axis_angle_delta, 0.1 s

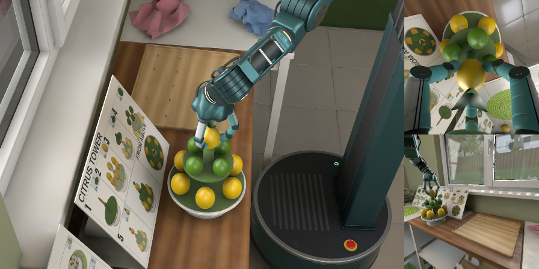R 464 376 249, 1 0 -100, -50 87 0, 43, tips 0 -30 152, 25 14 151, -26 15 152. Base. Camera 504 1354 1320, -1 -68 -74, -100 -2 4

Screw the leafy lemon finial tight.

position: 0.1 0.0 0.2; thumb: 0.0 -0.1 0.0; index: 0.1 0.0 0.0; middle: -0.1 0.0 0.0
base: 0.0 0.0 0.0
